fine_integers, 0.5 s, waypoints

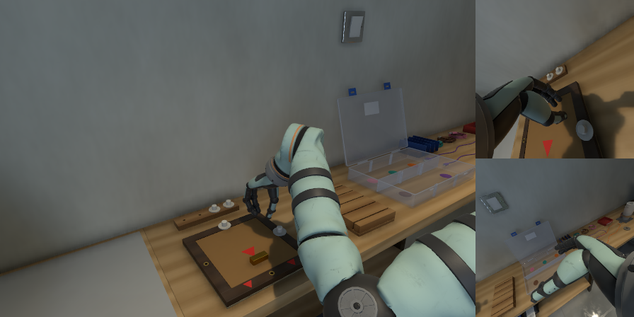R 375 -84 382, 23 78 -58, 88 -42 -22, 81, tips 13 -10 103, 18 89 104, 3 90 105. L 433 533 57, 0 0 -100, -72 -70 0, 18, tips 12 -24 105, 20 -55 106, 6 -54 105. Base. Camera -121 669 413, 92 -14 -37, -17 -98 -5
37460,-8392,38192,-20364,-11319,-8644,8060,1261,-1034,10330,1783,8898,10428,339,8962,10528,43268,53256,5710,28923,-12189,-53,1829,1238,-2378,10457,2025,-5500,10551,562,-5434,10515,0,0,0

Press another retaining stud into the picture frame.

37562,-8336,38162,-20360,-11317,-8644,8060,1258,-1031,10331,1784,8896,10429,337,8961,10529,52431,62794,5577,30582,-7313,61,1869,1237,-2303,10455,1954,-5486,10552,559,-5401,10557,6,13,3
